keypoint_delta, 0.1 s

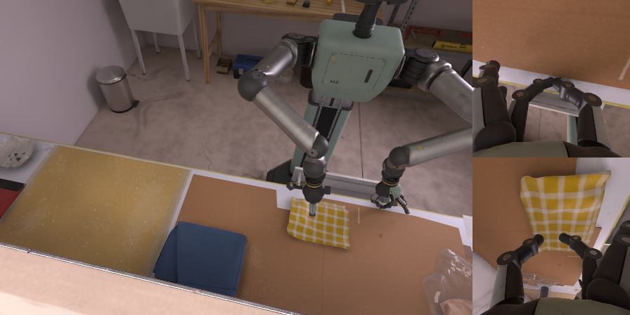R 297 1011 527, 15 97 -17, 22 13 97, 25, tips 0 -22 145, 23 103 129, 0 21 147, -23 100 132. L 631 1112 594, 17 96 -20, -96 20 17, 0, tips 0 10 141, 23 -85 142, 0 -1 143, -23 -84 142. Base. Camera 1979, 0 79 61, 100 -1 0

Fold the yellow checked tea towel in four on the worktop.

R500500500501500504499499496t500499500i500499500m500500500r500503497 L500500500496501501505499499t500497498i500507504m500508495r500507503 B500500500
